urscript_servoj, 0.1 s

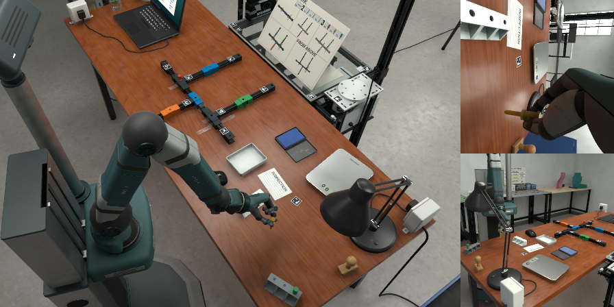R joints 3 18 142 -35 -58, 528 -43 120, 45 -53 -72, 76 65 0, 0, tips 15 35 124, 17 56 126, 7 44 64. Torso joints 548. Base. Camera 237 -612 1277, 16 59 -79, 97 -25 0
servoj([0.0474, 0.3205, 2.4790, -0.6157, -1.0203])
rq_move(255)
set_thumb([0.015, 0.035, 0.124])
set_index([0.017, 0.056, 0.126])
set_middle([0.007, 0.044, 0.064])
set_torso([0.548])
set_base([0.000, 0.000, 0.0000])

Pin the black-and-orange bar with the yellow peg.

servoj([-0.0998, 0.3285, 2.4791, -0.6262, -1.0091])
set_thumb([0.016, 0.046, 0.121])
set_index([0.018, 0.044, 0.121])
set_middle([0.007, 0.045, 0.062])
set_base([0.000, 0.000, 0.0002])
